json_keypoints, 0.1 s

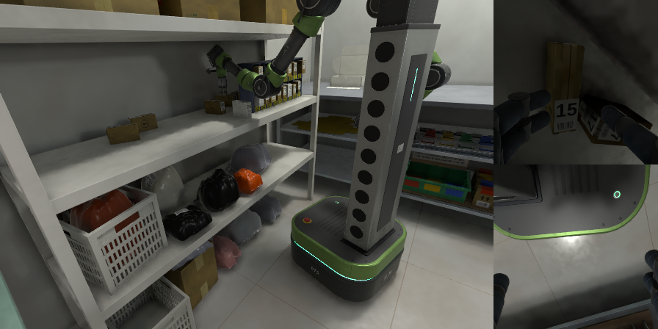R 32 -219 525, 0 0 -100, 100 0 0, 126, tips 0 -75 146, 12 74 147, -12 74 147. L 721 231 922, 25 -23 -94, 70 -63 35, 48, tips 0 33 145, 12 -32 147, -12 -31 147. Base. Camera -560 1020 1114, 74 -53 -41, -60 -80 -6
{"right": {"points": [31.9, -218.8, 644.8, -41.3, -218.7, 524.9, 104.8, -218.9, 524.7], "thumb": [0.0, -74.8, 145.6], "index": [11.5, 73.6, 146.7], "middle": [-11.5, 73.6, 146.7]}, "left": {"points": [690.6, 258.7, 1034.9, 744.7, 209.3, 934.0, 697.5, 251.8, 910.6], "thumb": [0.0, 33.1, 145.4], "index": [11.5, -31.9, 146.6], "middle": [-11.5, -31.4, 146.9]}, "base": [0.0, 0.0, 0.000]}

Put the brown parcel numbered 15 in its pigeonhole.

{"right": {"points": [31.8, -218.7, 644.9, -41.3, -218.6, 524.9, 104.8, -218.7, 524.9]}, "left": {"points": [690.4, 258.8, 1028.9, 744.8, 209.2, 928.2, 697.3, 251.9, 904.5], "thumb": [0.0, 32.4, 146.2], "index": [11.5, -32.2, 146.9], "middle": [-11.5, -31.5, 146.8]}, "base": [0.0, 0.1, 0.000]}
